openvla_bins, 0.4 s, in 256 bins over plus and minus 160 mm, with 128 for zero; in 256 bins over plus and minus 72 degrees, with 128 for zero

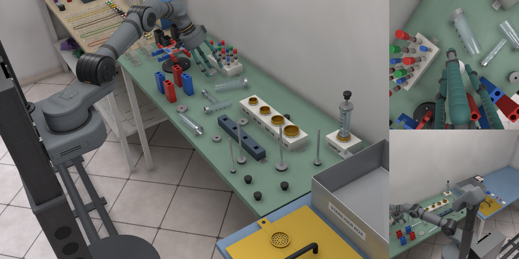R 79 -267 1977, 52 72 46, 28 37 -89, 63. Base. Camera 1069, -13 -79 -60

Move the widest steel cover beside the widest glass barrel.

118 143 140 128 131 129 106 128 128 128
